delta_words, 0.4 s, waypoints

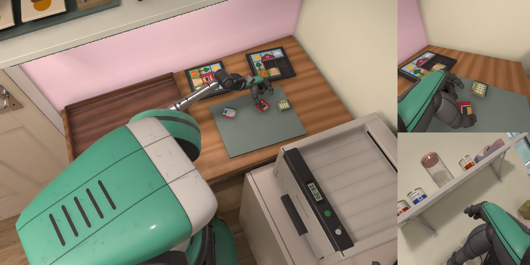R 364 718 48, 57 15 81, 81 -26 -52, 96, tips 15 -12 123, 21 106 124, 4 106 125, -13 107 122, -28 104 102. L 193 1036 733, 50 79 -36, -59 0 -81, 41, tips 15 -9 125, 15 -86 125, 7 -43 74, -10 -40 64, -21 -39 59. Base. Camera 1096, -6 87 49, 100 7 0

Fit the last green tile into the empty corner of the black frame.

R right 0t500500500 L right 34 down 2 near 6 ccw 28 open 1t500500500i500500500m500500500r500500501l500500500 B500500500
